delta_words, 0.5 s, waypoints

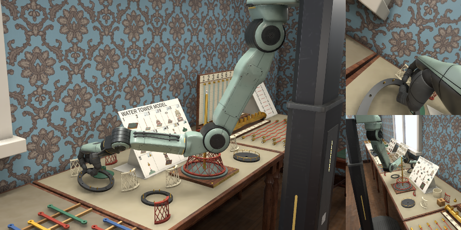R -339 544 1378, -26 94 24, -68 -35 64, 3, tips 23 38 129, 25 66 131, 8 54 76, -13 51 67. Base. Camera 1348, 0 22 98, 100 -1 0

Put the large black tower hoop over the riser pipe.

R left 7 up 4 away 23 tipaway 1 cw 5 tipleft 1 close 3t502520490i504482487m500500500r500500500
